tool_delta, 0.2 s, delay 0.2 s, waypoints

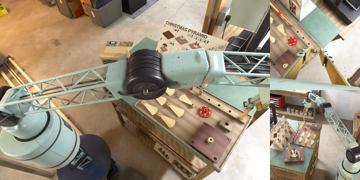R 458 740 383, 1 97 24, 100 1 -7, 44. Base. Camera 903, -11 81 58, 99 13 0

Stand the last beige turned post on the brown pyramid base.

R496500516500500499500 B500500500
